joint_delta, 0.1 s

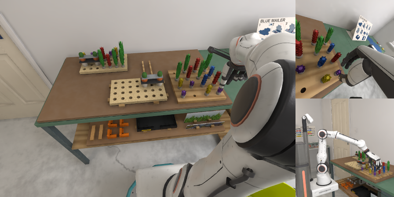R joints 32 -2 115 -30 39 21, 514 -310 126, -1 0 -100, 65 -76 -1, 31, tips 21 40 177, 34 93 178, 9 93 178, -14 57 94, -30 56 84. Torso joints 326. Base. Camera 18 148 629, 65 -6 -76, -10 -100 0

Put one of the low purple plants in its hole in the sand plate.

R501503512499479514499t500500500i500500500r500500500l500500500 B500500500
